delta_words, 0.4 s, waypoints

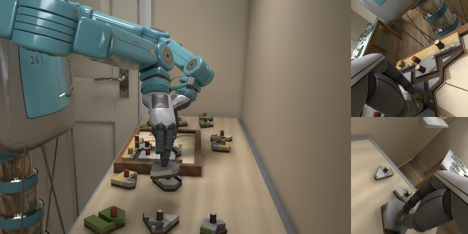R -19 268 713, 0 100 0, 10 0 -99, 0, tips 15 36 125, 16 59 126, 6 44 70. L -22 312 952, 5 99 -11, 89 1 45, 4, tips 15 -31 124, 16 -58 126, 6 -43 70. Base. Camera 377, 0 24 97, 100 -2 0

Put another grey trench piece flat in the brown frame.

R left 6 up 8 away 66 ccw 30 close 1t500505499i501495499m500500500 L right 4 up 42 away 4 ccw 2 open 8t500503500i499493500m500500502 B500500500
